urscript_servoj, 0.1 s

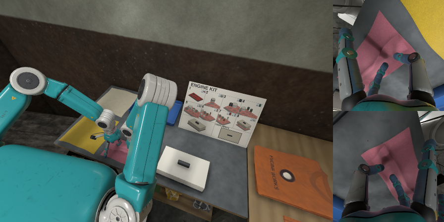R joints 135 35 -139 128 -66 26 165, 342 -155 43, 1 0 -100, -11 99 0, 21, tips 0 -22 123, 88 0 116, 0 12 123, -87 0 116. L joints 127 15 -116 100 -57 45 164, 360 -28 41, 2 0 -100, 22 98 0, 20, tips 0 23 122, 89 0 114, 0 -10 124, -87 0 115. Torso joints 361. Base. Camera -24 -373 782, 68 12 -72, 20 -98 3
servoj([2.3614, 0.6109, -2.4291, 2.2275, -1.1550, 0.4567, 2.8745]) # right
rq_move(213) # right
set_thumb([0.000, -0.022, 0.123]) # right
set_index([0.088, 0.000, 0.116]) # right
set_middle([0.000, 0.012, 0.123]) # right
set_ring([-0.087, 0.000, 0.116]) # right
servoj([2.2108, 0.2600, -2.0248, 1.7397, -0.9956, 0.7769, 2.8623]) # left
rq_move(215) # left
set_thumb([0.000, 0.023, 0.122]) # left
set_index([0.089, 0.000, 0.114]) # left
set_middle([0.000, -0.010, 0.124]) # left
set_ring([-0.087, 0.000, 0.115]) # left
set_torso([0.361])
set_base([0.000, 0.000, 0.0000])

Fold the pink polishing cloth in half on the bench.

servoj([2.3645, 0.6155, -2.4401, 2.2369, -1.1637, 0.4485, 2.8769]) # right
rq_move(168) # right
set_thumb([0.000, -0.028, 0.123]) # right
set_index([0.095, 0.000, 0.109]) # right
set_middle([0.000, 0.028, 0.123]) # right
set_ring([-0.096, 0.000, 0.109]) # right
servoj([2.2136, 0.2698, -2.0312, 1.7573, -1.0012, 0.7677, 2.8659]) # left
rq_move(169) # left
set_thumb([0.000, 0.028, 0.123]) # left
set_index([0.095, 0.000, 0.109]) # left
set_middle([0.000, -0.028, 0.123]) # left
set_ring([-0.096, 0.000, 0.109]) # left
